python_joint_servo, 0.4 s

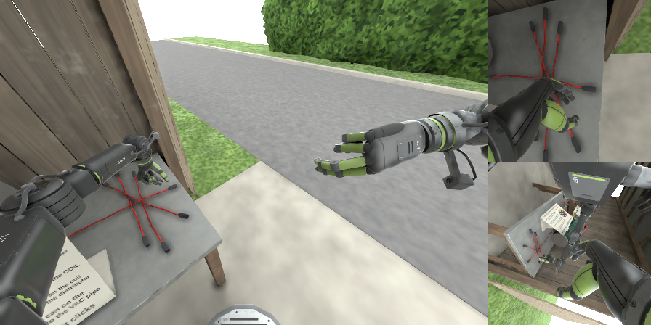R joints 61 78 -36 118 -37 65 64, 384 -192 448, 63 59 -50, -67 74 2, 68, tips 15 5 124, 23 88 125, 6 88 125, -10 40 66, -21 39 59. L joints 75 38 -82 45 -104 76 -93, 612 372 119, -4 -50 -86, -19 -84 50, 32, tips 15 -23 124, 24 -70 125, 6 -70 125, -10 -40 66, -21 -39 60. Torso joints 398. Base. Head 0 41. Camera 107 0 675, 75 0 -66, 0 -100 0
right.servo_j([1.061, 1.370, -0.637, 2.058, -0.638, 1.129, 1.119])
right.gripper.move(0.068)
right.move_thumb(0.015, 0.005, 0.124)
right.move_index(0.023, 0.088, 0.125)
right.move_middle(0.006, 0.088, 0.125)
right.move_ring(-0.010, 0.040, 0.066)
right.move_little(-0.021, 0.039, 0.059)
left.servo_j([1.308, 0.661, -1.433, 0.779, -1.816, 1.334, -1.616])
left.gripper.move(0.032)
left.move_thumb(0.015, -0.023, 0.124)
left.move_index(0.024, -0.070, 0.125)
left.move_middle(0.006, -0.070, 0.125)
left.move_ring(-0.010, -0.040, 0.066)
left.move_little(-0.021, -0.039, 0.060)
torso.move(0.398)
base.move(0.000, 0.000, 0.000)
head.move(0.000, 0.720)

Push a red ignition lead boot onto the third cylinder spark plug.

right.move_little(-0.022, 0.039, 0.060)
left.servo_j([1.265, 0.714, -1.473, 0.889, -1.928, 1.124, -1.738])
left.move_thumb(0.015, -0.024, 0.124)
left.move_index(0.023, -0.071, 0.125)
